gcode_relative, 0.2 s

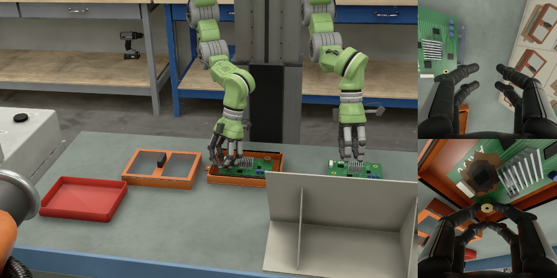R 510 -71 47, 28 -19 -94, 57 82 1, 17, tips 19 -16 147, 18 17 146, -18 7 144, -18 -8 144. L 555 308 136, 35 8 -93, 92 16 36, 28, tips 18 22 147, 18 -22 147, -18 -22 147, -18 22 147. Base. Camera 1821 212 917, -84 -20 -50, -21 98 -5

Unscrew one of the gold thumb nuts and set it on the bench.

T1 G91 G1 X2.2 Y5.3 Z-0.3 A0.0 B0.3 C22.1 S1.5
T1 M100 (index) 0.0 -1.1 0.5
T1 M100 (middle) 0.0 -0.9 -0.8
T1 M100 (ring) 0.0 1.3 -0.4
T2 G91 G1 X0.0 Y0.0 Z0.0 A0.0 B0.0 C0.0 S28.2
